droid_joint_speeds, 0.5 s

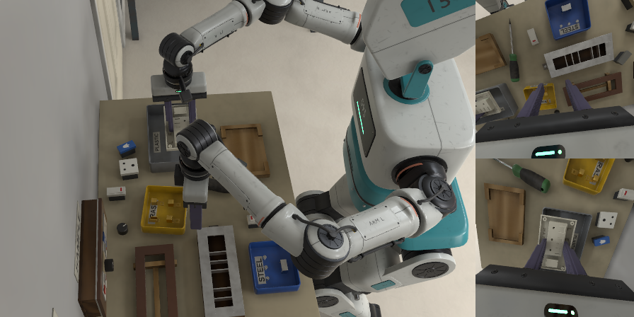R joints 105 12 -100 58 -73 93 -52, 570 -91 83, -2 1 -100, 99 11 -2, 42. L joints 109 34 -94 79 -76 99 -137, 524 198 131, 0 0 -100, 5 100 0, 56. Torso joints 205. Base. Camera 510 872 1243, -6 -59 -80, -100 2 5

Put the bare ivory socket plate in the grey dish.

[-0.05, -0.10, -0.01, -0.26, -0.02, 0.01, -0.16, 0.75, 0.00, 0.00, 0.00, 0.00, 0.00, 0.00, 0.00, 0.56, 0.000, 0.000, 0.000, 0.000]
